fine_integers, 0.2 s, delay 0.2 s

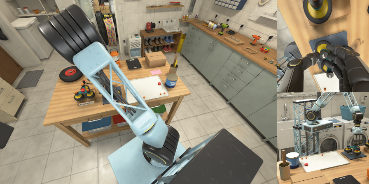R 687 57 994, 0 0 -100, 78 -62 0, 23, tips 0 -21 175, 30 19 177, 0 25 179, -30 19 177. Camera 4 160 1711, 54 -37 -76, -56 -83 0
68680,5741,99443,-28250,-13682,-15,2292,0,-2135,17545,3034,1854,17693,0,2487,17882,-3034,1858,17661

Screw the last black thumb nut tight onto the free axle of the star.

68796,5897,99359,-31359,-1633,-63,791,0,-1551,17341,3034,1887,17705,0,1567,17675,-3034,1869,17656
